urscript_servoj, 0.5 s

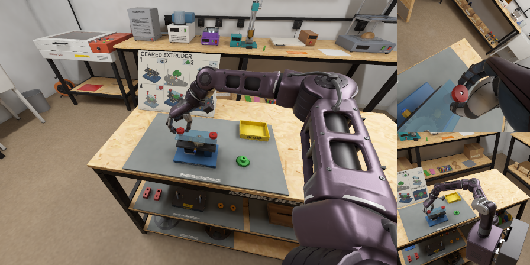R joints 107 49 -109 89 122 -53 -37, 536 -147 130, 0 -1 -100, 39 92 -1, 30, tips 13 19 104, 20 61 105, 5 61 105, -8 36 47, -18 35 42. Torso joints 604. Base. Head -24 42. Camera 128 -37 492, 68 -30 -67, -40 -92 0
servoj([1.8620, 0.8499, -1.8964, 1.5571, 2.1297, -0.9305, -0.6470])
rq_move(162)
set_thumb([0.013, 0.019, 0.104])
set_index([0.020, 0.061, 0.105])
set_middle([0.005, 0.061, 0.105])
set_ring([-0.008, 0.036, 0.047])
set_little([-0.018, 0.035, 0.042])
set_torso([0.604])
set_base([0.000, 0.000, 0.0000])
set_head([-0.4133, 0.7285])

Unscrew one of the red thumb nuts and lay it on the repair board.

servoj([2.0603, 0.8377, -2.1101, 1.9090, 1.3184, -0.8533, 0.9042])
rq_move(155)
set_thumb([0.013, 0.017, 0.104])
set_index([0.019, 0.061, 0.105])
set_ring([-0.008, 0.035, 0.053])
set_little([-0.017, 0.033, 0.048])
set_base([0.000, 0.000, -0.0005])
set_head([-0.4105, 0.7298])
